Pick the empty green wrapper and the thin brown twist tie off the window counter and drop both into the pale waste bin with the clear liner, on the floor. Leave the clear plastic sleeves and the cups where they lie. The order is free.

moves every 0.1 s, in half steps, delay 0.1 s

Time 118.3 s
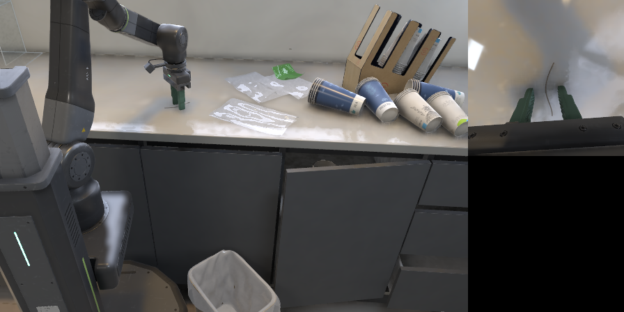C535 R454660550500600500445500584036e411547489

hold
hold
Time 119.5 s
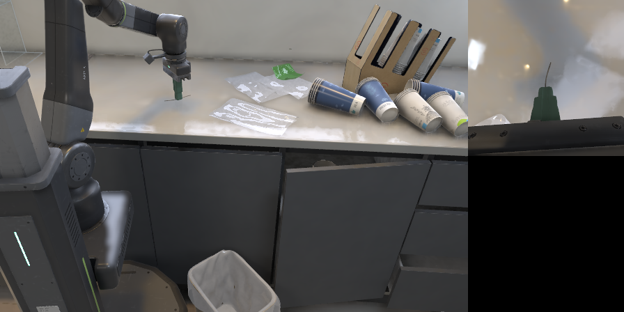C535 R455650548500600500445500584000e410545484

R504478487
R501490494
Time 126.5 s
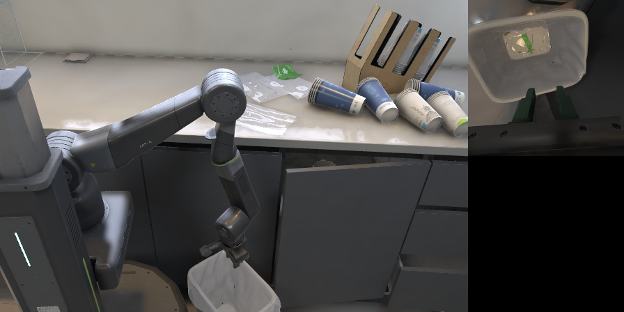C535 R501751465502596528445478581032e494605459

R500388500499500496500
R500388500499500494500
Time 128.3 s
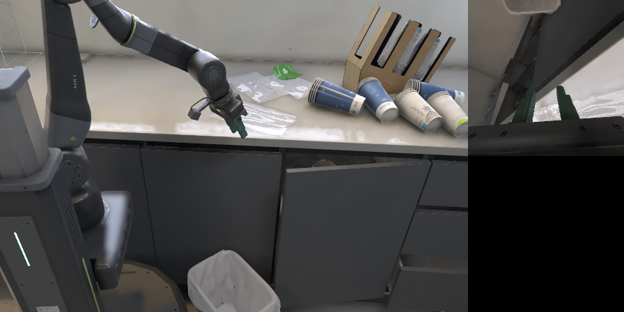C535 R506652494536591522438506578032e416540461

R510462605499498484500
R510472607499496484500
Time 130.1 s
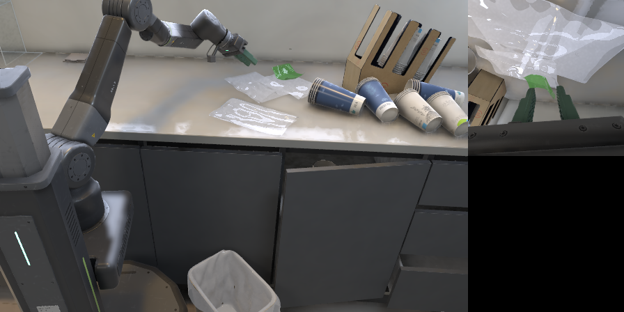C535 R520642607572567519444540572032e430573521

R544514552
R539512535500500498500
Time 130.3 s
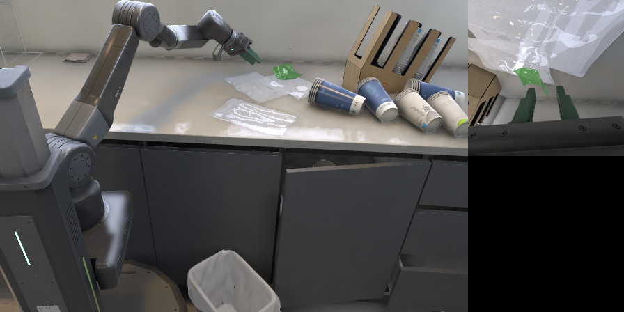C535 R525645614572566519444541572032e433582527

R527508521
R516506511
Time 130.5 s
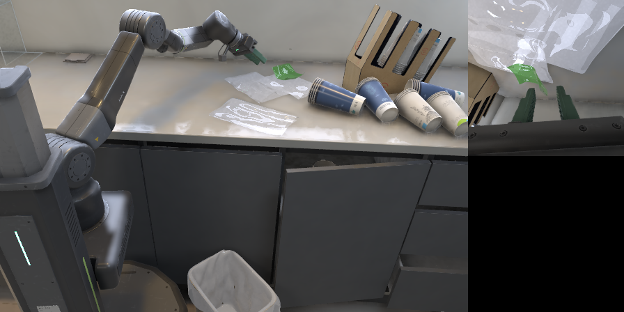C535 R529646618573566519444541572032e436589531

R508500503
hold
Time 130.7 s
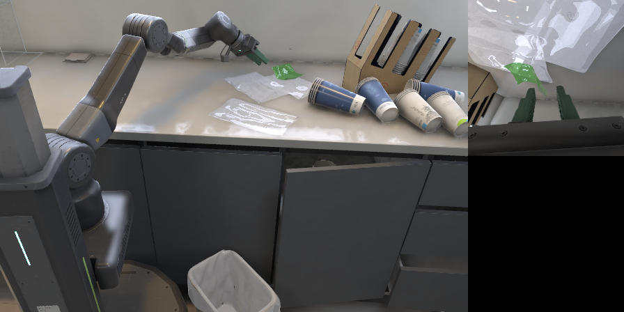C535 R530647619573566519444541572032e437592533

hold
hold
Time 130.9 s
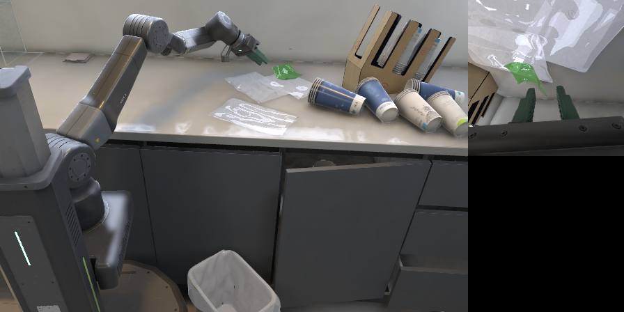C535 R531647619573566519444541572032e437593533

hold
hold
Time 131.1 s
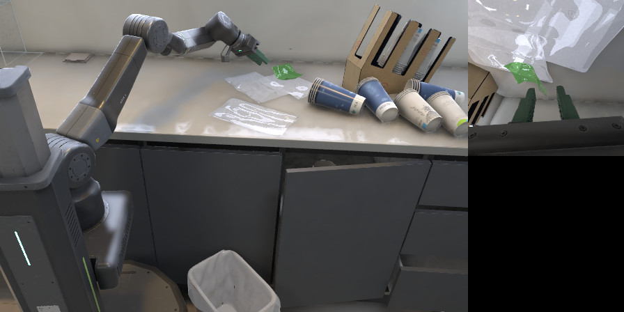C535 R531647619573566519444541572032e437593533

R496496497
hold
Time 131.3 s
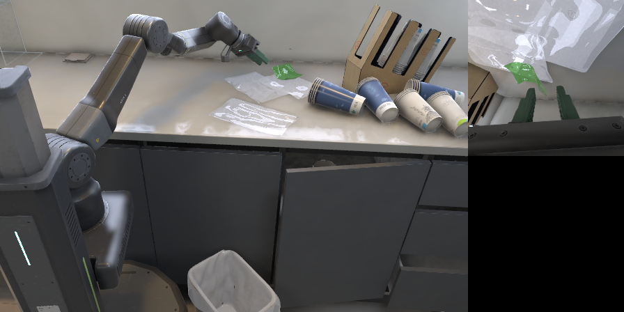C535 R530647619573566519444541572032e437593533

hold
hold
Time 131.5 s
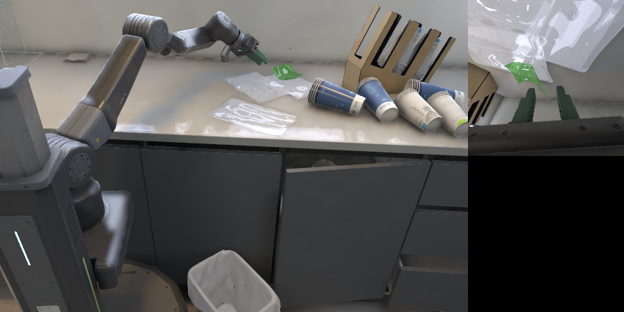C535 R530647619573566519444541572032e437592533

R515506496
R529514495
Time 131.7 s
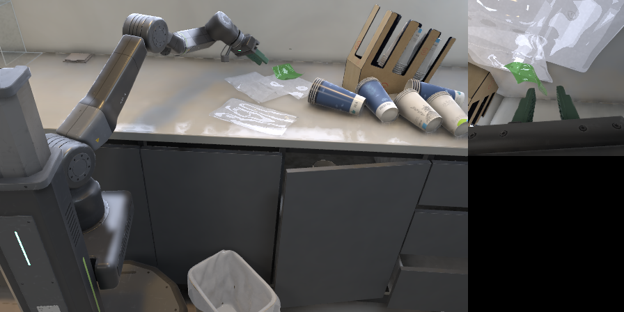C535 R531647619573566519444541572032e437592533

R535518498
R532514502
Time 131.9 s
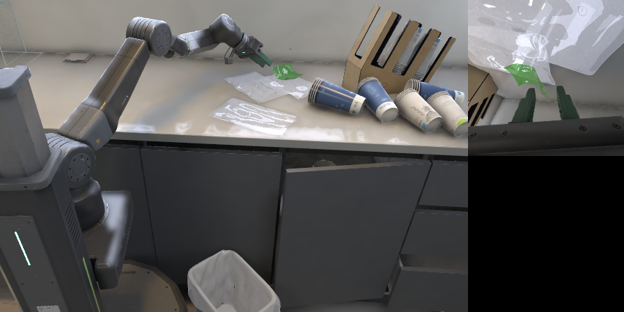C535 R535649618573566519444541572032e439595533

R526514502
R516510503
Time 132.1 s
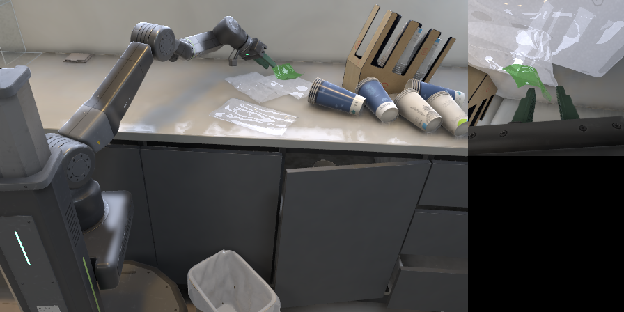C535 R538651619573566519444541572032e441599534

R510504502
R506500501
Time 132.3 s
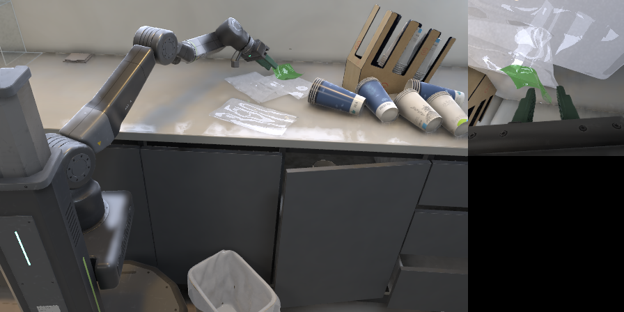C535 R540652620573566519444541572032e443602535

hold
R498498498
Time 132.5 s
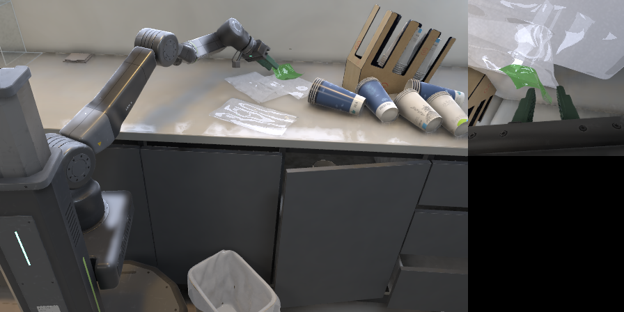C535 R541653620573566519444541572032e443603536

hold
hold
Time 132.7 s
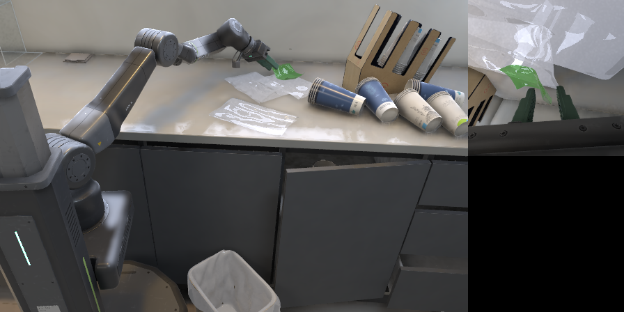C535 R541653620573566519444541572032e443604536

R498498498500500500468
hold
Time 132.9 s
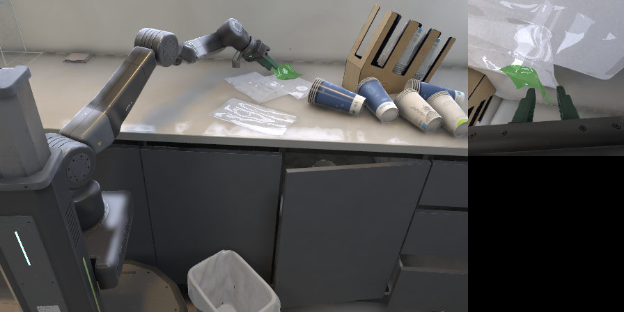C535 R541653620573566519444541572032e443603536

hold
hold
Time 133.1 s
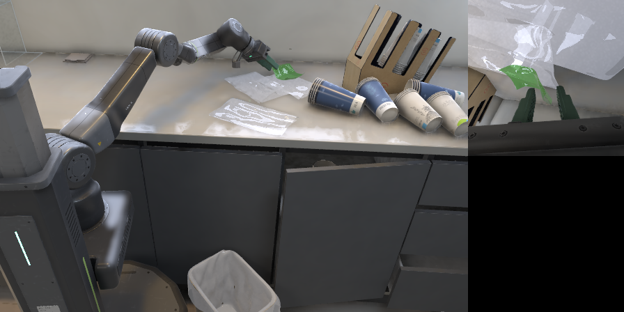C535 R541653620573566519444541572023e443604536

hold
hold
